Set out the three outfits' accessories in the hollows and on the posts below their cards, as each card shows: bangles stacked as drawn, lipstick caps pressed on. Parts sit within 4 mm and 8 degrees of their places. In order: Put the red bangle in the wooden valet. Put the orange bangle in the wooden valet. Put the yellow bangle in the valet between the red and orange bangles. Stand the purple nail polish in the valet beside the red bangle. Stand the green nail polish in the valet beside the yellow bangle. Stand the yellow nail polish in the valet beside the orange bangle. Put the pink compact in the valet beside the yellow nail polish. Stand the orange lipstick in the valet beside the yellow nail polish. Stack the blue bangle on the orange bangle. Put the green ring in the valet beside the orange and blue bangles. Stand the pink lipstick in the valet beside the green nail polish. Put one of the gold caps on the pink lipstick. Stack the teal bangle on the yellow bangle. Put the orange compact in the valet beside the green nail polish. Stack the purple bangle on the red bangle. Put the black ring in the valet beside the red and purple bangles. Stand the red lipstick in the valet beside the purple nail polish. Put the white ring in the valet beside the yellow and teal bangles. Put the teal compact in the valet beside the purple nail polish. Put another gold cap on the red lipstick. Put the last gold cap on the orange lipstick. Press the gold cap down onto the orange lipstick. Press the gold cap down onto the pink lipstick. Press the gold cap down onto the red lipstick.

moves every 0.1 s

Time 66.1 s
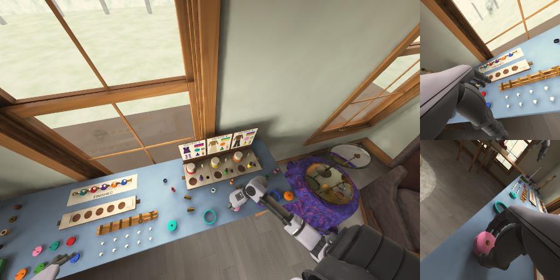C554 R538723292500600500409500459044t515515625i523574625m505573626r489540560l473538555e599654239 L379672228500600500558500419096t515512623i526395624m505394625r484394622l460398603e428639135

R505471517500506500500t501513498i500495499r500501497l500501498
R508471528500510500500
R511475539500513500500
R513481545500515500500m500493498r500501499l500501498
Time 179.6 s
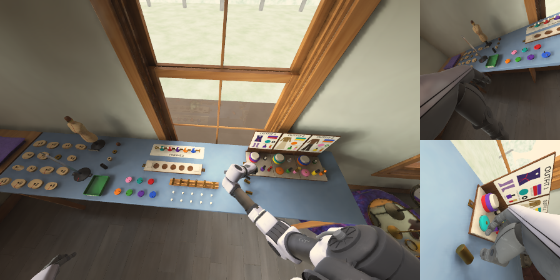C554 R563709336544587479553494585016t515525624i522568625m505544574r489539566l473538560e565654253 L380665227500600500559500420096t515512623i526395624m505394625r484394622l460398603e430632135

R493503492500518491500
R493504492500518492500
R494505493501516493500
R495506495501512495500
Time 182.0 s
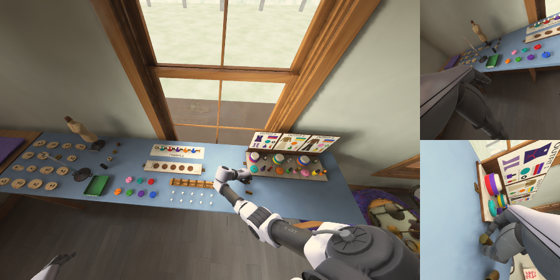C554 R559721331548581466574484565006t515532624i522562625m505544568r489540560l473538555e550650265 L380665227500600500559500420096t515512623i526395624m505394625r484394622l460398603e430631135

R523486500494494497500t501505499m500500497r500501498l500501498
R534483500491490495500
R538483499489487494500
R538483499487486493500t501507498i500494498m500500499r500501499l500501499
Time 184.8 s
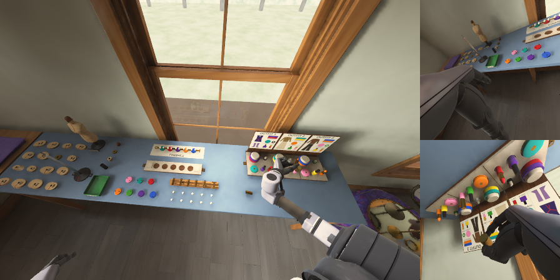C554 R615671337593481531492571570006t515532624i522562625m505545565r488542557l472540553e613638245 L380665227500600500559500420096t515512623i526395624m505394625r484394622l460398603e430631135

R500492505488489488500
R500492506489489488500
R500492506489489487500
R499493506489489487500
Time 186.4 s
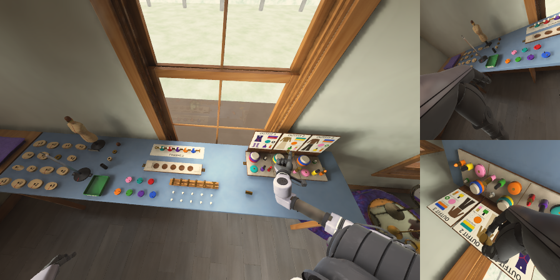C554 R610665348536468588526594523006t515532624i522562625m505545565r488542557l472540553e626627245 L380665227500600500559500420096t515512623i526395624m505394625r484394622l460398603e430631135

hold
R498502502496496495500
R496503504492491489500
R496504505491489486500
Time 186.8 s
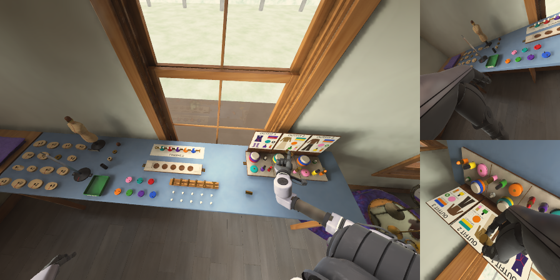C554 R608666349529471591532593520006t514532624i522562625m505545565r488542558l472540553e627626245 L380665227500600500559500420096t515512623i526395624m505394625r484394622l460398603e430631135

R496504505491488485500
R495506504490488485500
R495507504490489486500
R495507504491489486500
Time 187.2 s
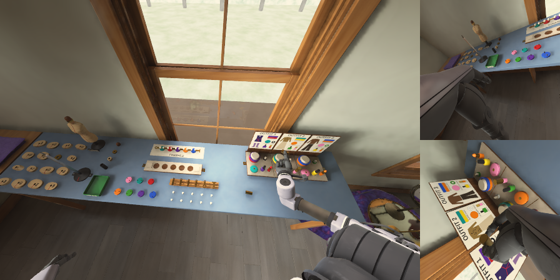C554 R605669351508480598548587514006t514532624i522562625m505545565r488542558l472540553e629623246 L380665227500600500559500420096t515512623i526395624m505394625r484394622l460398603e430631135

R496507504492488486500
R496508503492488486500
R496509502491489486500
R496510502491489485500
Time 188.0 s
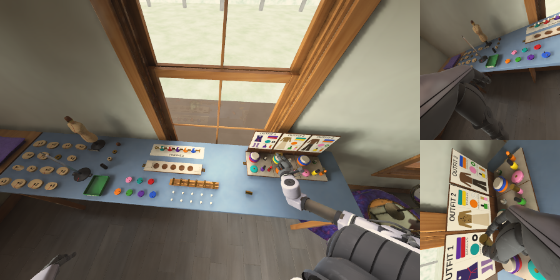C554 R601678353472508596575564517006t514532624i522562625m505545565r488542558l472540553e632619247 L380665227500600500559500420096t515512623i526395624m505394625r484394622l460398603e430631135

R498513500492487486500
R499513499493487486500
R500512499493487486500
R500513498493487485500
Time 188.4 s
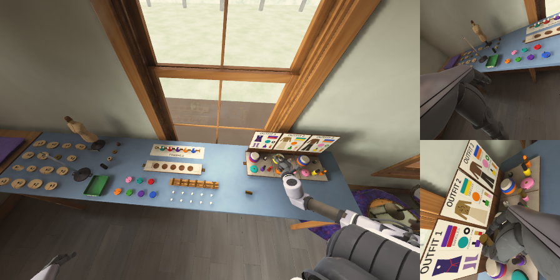C554 R600684353458525587583550526006t514532624i522562625m505545565r488542558l472540553e633618248 L380665227500600500559500420096t515512623i526395624m505394625r484394622l460398603e430631135

R500514498493487485500
R501514497493488486500
R501515497493487486500
R502515496493486486500t502504499i499494498
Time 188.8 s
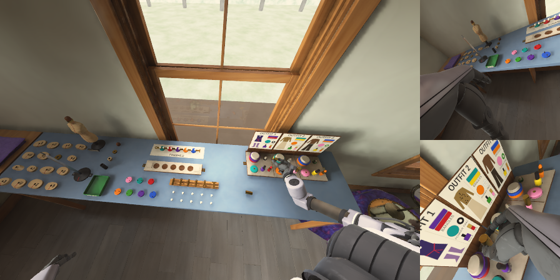C554 R600690351450543575586535538006t514532624i522562625m505545565r488542558l472540553e634617249 L380665227500600500559500420096t515512623i526395624m505394625r484394622l460398603e430631135

R503515496494487487500
R503515496494488488500
R503514496495490490500
R502509497497494494500
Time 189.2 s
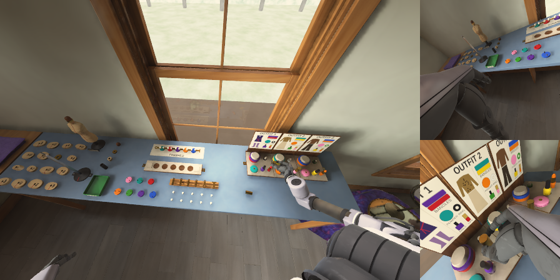C554 R601697349446557562583524550007t515531624i522562625m505545565r488542558l472540553e634617249 L380665227500600500559500420096t515512623i526395624m505394625r484394622l460398603e430631135

hold
hold
hold
R500508500500500499500
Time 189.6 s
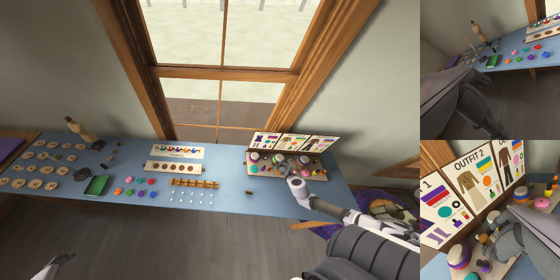C554 R601698348446559560583523551007t515531624i522561625m505545565r488542558l472540553e634617249 L380665227500600500559500420096t515512623i526395624m505394625r484394622l460398603e430631135

R500516500500500498500
R499520499
R499519499
R500515500
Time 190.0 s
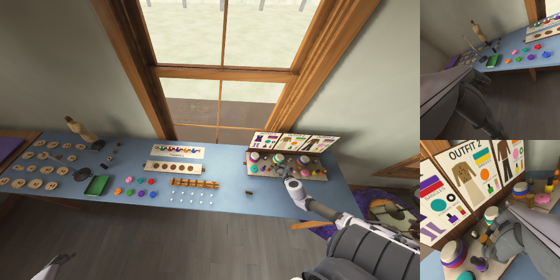C554 R601705348447560560583521552007t515531624i522561625m505545565r488542558l472540553e628624247 L380665227500600500559500420096t515512623i526395624m505394625r484394622l460398603e430631135

R501510500
R501505500
hold
hold
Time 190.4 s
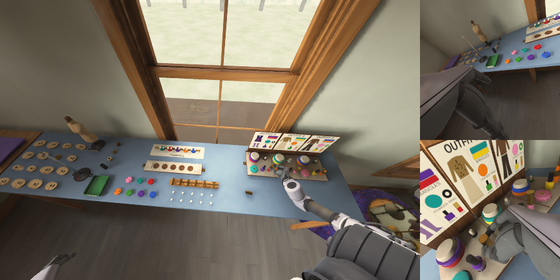C554 R601708348447560561583521551007t515531624i522561625m505545565r488542558l472540553e626626247 L380665227500600500559500420096t515512623i526395624m505394625r484394622l460398603e430631135

hold
R500500500t500503499i500497499
R500501500t501500500i500499500
Rt500499500i500501500
Ri500501500
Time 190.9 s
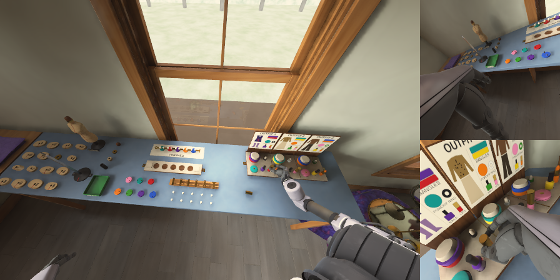C554 R601708348447560560583521551008t515530624i522562625m505545565r488542558l472540553e626627247 L380665227500600500559500420096t515512623i526395624m505394625r484394622l460398603e430631135

R500499500t500499500i500501500
Rt500499500i500501500
R500498500t500497500i500503500
R500495500t500499500i500501500m500499502r500499502l500499501
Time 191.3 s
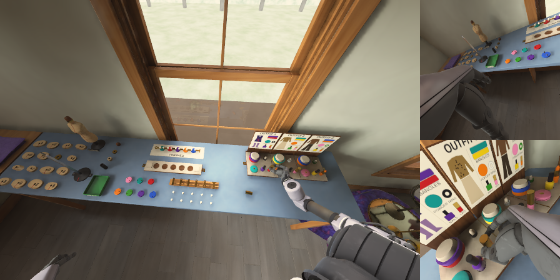C554 R601708348447560560583521551010t515529624i522564625m505545565r488542558l472540553e627626247 L380665227500600500559500420096t515512623i526395624m505394625r484394622l460398603e430631135

R499484501501501502500t500496500i500504500m500499505r500499504l500499504
R498473501502502506500m500500506r500499505l500499504
R495469499502504511500t500497500i500503500m500500506r500499505l500499504
R491470496501507516500l500499503
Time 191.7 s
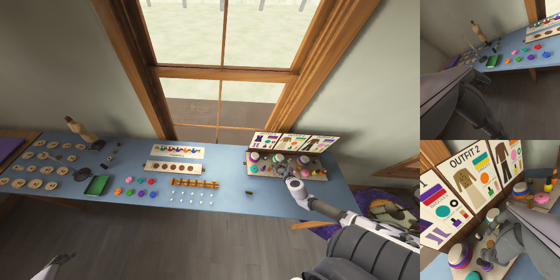C554 R600698348445554563583527549016t515525624i522568625m505544572r489540564l473538557e633619249 L380665227500600500559500420096t515512623i526395624m505394625r484394622l460398603e430631135

R489476494500509518500i500501500r500500502
R489481493500509518500m500500501
R489484493499509518500l500500501
R489485492499509518500
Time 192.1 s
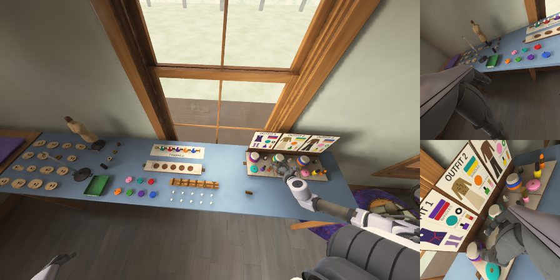C554 R595689346441540570579548538017t515525624i522569625m505544574r489540566l473538559e638610250 L380665227500600500559500420096t515512623i526395624m505394625r484394622l460398603e430631135

R490487492498509518500
R491488491498510518500
R491490491497510517500
R491491490497510517500
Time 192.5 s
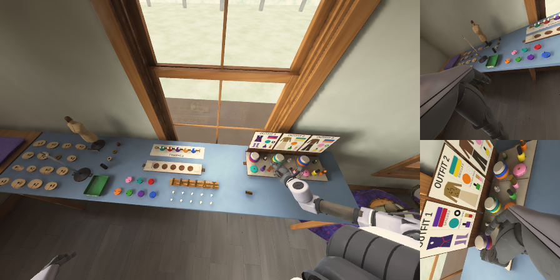C554 R591684342443528578568568526017t515525624i522569625m505544574r489540566l473538559e640605251 L380665227500600500559500420096t515512623i526395624m505394625r484394622l460398603e430631135

R492492490497510517500
R492492491497510517500
R492493491496510517500
R493494490496510517500
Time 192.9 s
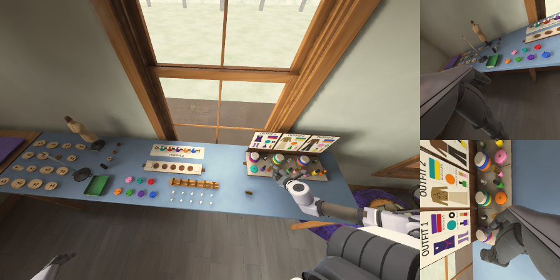C554 R589680339449519584555582515017t515525624i522569625m505544574r489540566l473538559e642601253 L380665227500600500559500420096t515512623i526395624m505394625r484394622l460398603e430631135

R494495490495511516500
R495496490495511516500
R495497491495511516500
R496497491496512516500
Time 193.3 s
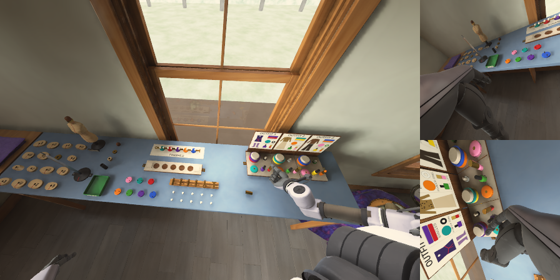C554 R587678335460514591532595500017t515525624i522569625m505544574r489540566l473538559e643598254 L380665227500600500559500420096t515512623i526395624m505394625r484394622l460398603e430631135

R496497490495512515500
R496498490495512515500
R497498491495512515500
R498499491495513515500
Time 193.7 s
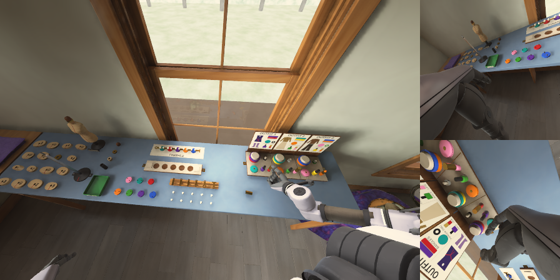C554 R586677331474513596510599489017t515525624i522569625m505544574r489540566l473538559e644596254 L380665227500600500559500420096t515512623i526395624m505394625r484394622l460398603e430632135

R498499491495513515500
R497500492495513514500
R497499493495513514500
R497499494496513515500
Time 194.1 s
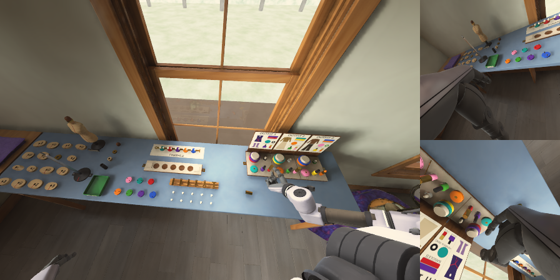C554 R585677328489517598486597482017t515525624i522569625m505544574r489540566l473538559e644595254 L380665227500600500559500420096t515512623i526395624m505394625r484394622l460398603e430631135

R497499495497513515500
R497500495496514514500
R497501494495514514500
R498500495496513514500
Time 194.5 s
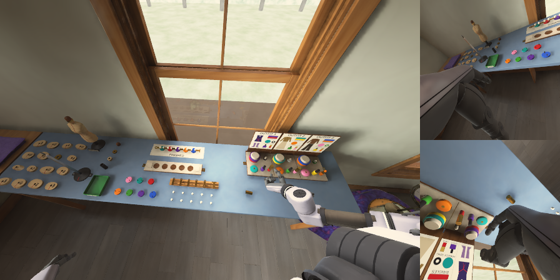C554 R585677325505522597463591482017t515525624i522569625m505544574r489540566l473538559e644595252 L380665227500600500559500420096t515512623i526395624m505394625r484394622l460398603e430631135

R499501495496513514500
R499502494495514514500
R500503493495515513500
R500504493495515513500
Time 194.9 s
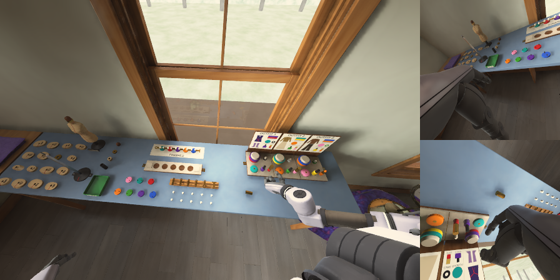C554 R585678323519530593443581486017t515525624i522569625m505544574r489540566l473538559e644595252 L380665227500600500559500420096t515512623i526395624m505394625r484394622l460398603e430631135

R500504493496514513500
R501505493495514513500
R502505492495515513500
R502505493495514512500
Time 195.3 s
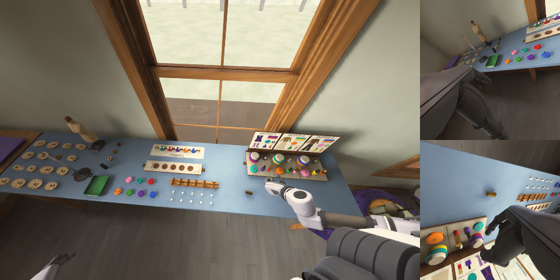C554 R586680319531541585426567494017t515525624i522569625m505544574r489540566l473538559e644596249 L380665227500600500559500420096t515512623i526395624m505394625r484394622l460398603e430631135

R501503495497509507500
hold
hold
hold
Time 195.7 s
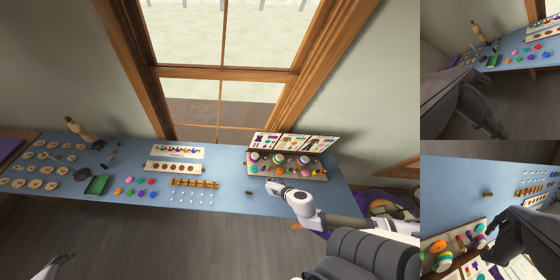C554 R586681318535546582422562499017t515525624i522569625m505544574r489540566l473538559e644597248 L380665227500600500559500420096t515512623i526395624m505394625r484394622l460398603e430631135

R501503497498506505500
R502506493497512510500
R502507492496515512500
R501506493496516512500
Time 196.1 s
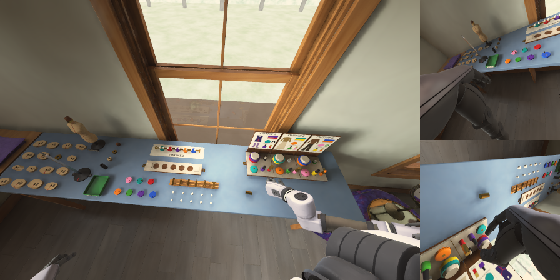C554 R587683315541553575416554508017t515525624i522569625m505544574r489540566l473538559e644598245 L380665227500600500559500420096t515512623i526395624m505394625r484394622l460398603e430631135

R500505495496516513500
R499505496496515513500
R499506497496515512500
R499506497497515512500
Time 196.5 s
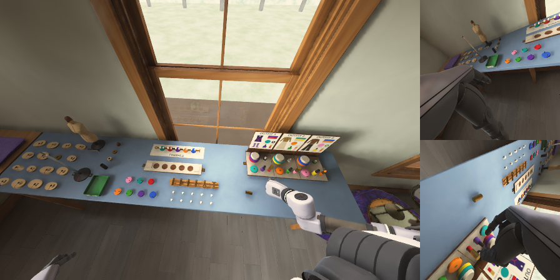C554 R587686313545565561411539525017t515525624i522569625m505544574r489540566l473538559e643600243 L380665227500600500559500420096t515512623i526395624m505394625r484394622l460398603e430631135

R498506496497516513500
R499506497497516513500
R498506498497515512500
R497506497497515512500
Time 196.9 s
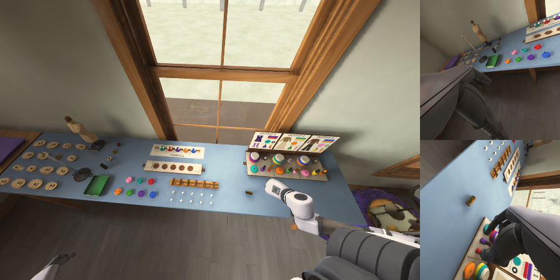C554 R587689312545575548413524543017t515525624i522569625m505544574r489540566l473538559e642603240 L380665227500600500559500420096t515512623i526395624m505394625r484394622l460398603e430631135

R497506497497515512500
R498506498497516513500
R497507499497516513500
R497507499497516513500
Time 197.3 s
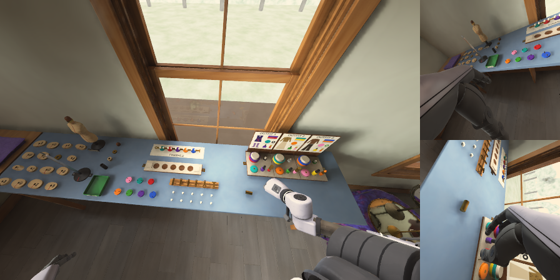C554 R585692310540584536421513559017t515525624i522569625m505544574r489540566l473538559e640606236 L380665227500600500559500420096t515512623i526395624m505394625r484394622l460398603e430631135

R496507499497515512500
R496506499497515512500
R495506500497515512500
R495507500497516513500
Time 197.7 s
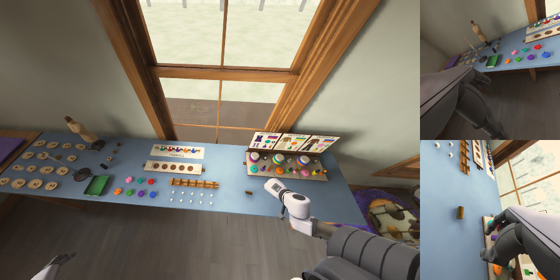C554 R583695309531592524434503575017t515525624i522569625m505544574r489540566l473538559e638610233 L380665227500600500559500420096t515512623i526395624m505394625r484394622l460398603e430631135

R495507500498516513500
R495507500498515512500
R495507500497515512500
R494507500497515513500
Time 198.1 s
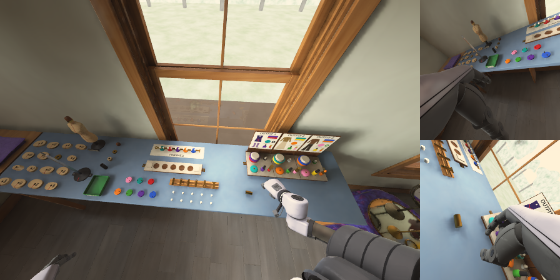C554 R580698309517598513455495589017t515525624i522569625m505544574r489540566l473538559e635615230 L380665227500600500559500420096t515512623i526395624m505394625r484394622l460398603e430631135

R494507501498515513500
R494507501498515513500
R493507501497515512500
R493507501497516513500
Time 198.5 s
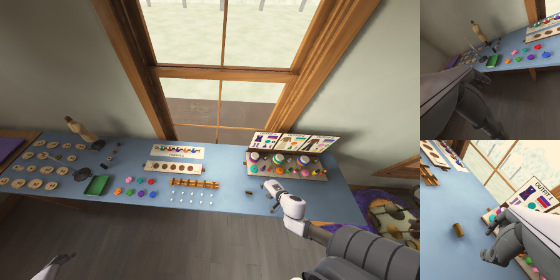C554 R577701309501600508477493597017t515525624i522569625m505544574r489540566l473538559e631619227 L380665227500600500559500420096t515512623i526395624m505394625r484394622l460398603e430631135

R492507501497515513500
R492507502497515513500
R492507502497515513500
R492507502497515513500
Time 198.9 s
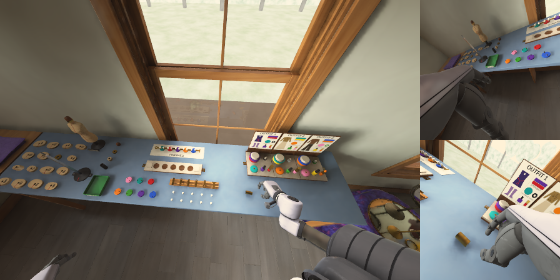C554 R573704310483598505500495600017t515525624i522569625m505544574r489540566l473538559e627624225 L380665227500600500559500420096t515512623i526395624m505394625r484394622l460398603e430631135

R492507502497515513500
R491507502497515513500
R490508502497515513500
R491508502497515513500
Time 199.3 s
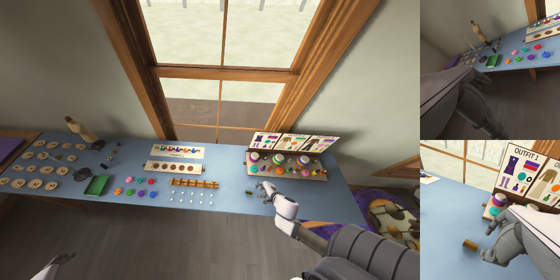C554 R569707310468595506520501598017t515525624i522569625m505544574r489540566l473538559e622628222 L380665227500600500559500420096t515512623i526395624m505394625r484394622l460398603e430632135

R490507502497515513500
R490508502497515513500
R490509502497513512500
R492508502498511510500
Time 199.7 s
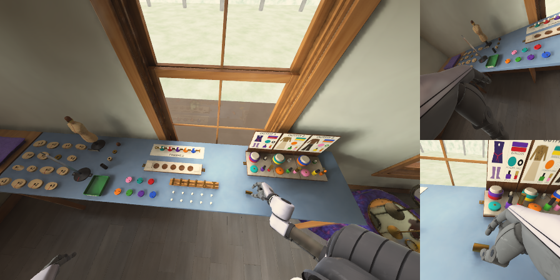C554 R565710311453587510539510591017t515525624i522569625m505544574r489540566l473538559e616633220 L380665227500600500559500420096t515512623i526395624m505394625r484394622l460398603e430632135

R495505501499507506500
hold
hold
R501500500
R501501500
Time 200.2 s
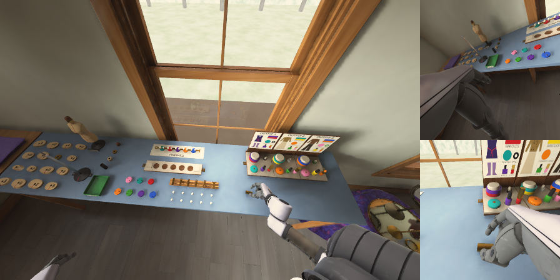C554 R563712312447584513546515588017t515525624i522569625m505544574r489540566l473538559e614634219 L380665227500600500559500420096t515512623i526395624m505394625r484394622l460398603e430631135

R500508500
R500515500
R500519500
R500518501t500501500i500499500
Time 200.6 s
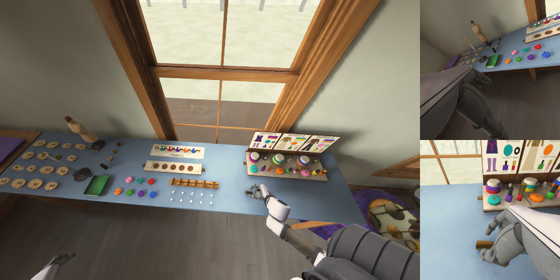C554 R563717312447584513546515588017t515525624i522569625m505544574r489540566l473538559e611636220 L380665227500600500559500420096t515512623i526395624m505394625r484394622l460398603e430631135

R500514500499500500500t500504500i499496500
R500510500
R500505500t500504500i499496500
Rt500503500i499496500
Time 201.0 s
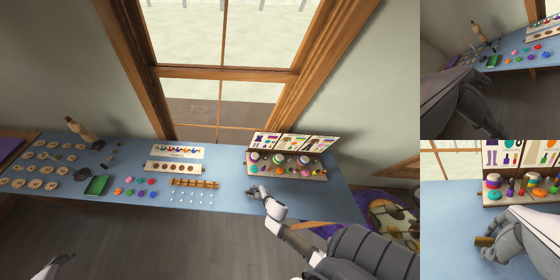C554 R563721312447584513545516588011t515528624i522565625m505544574r489540566l473538559e609638220 L380665227500600500559500420096t515512623i526395624m505394625r484394622l460398603e430632135

Rt500503500i499496500
Rt500503500i499495500
Rt501500500i500499500
Rt501505499i500495498m500500499r500500499l500500499
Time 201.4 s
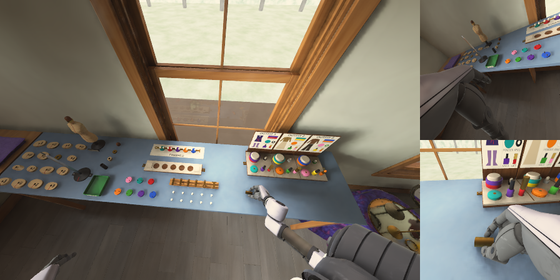C554 R563721312447584513546515588008t515530624i522562626m505544574r489540566l473538559e609638220 L380665227500600500559500420096t515512623i526395624m505394625r484394622l460398603e430631135

Rt501511497i499490496m500500497r500500497l500500497
Rt501514496i499487495
Ri499489496m500500497r500500497l500500498
Rt503514496i499488496m500500497r500500497l500500498
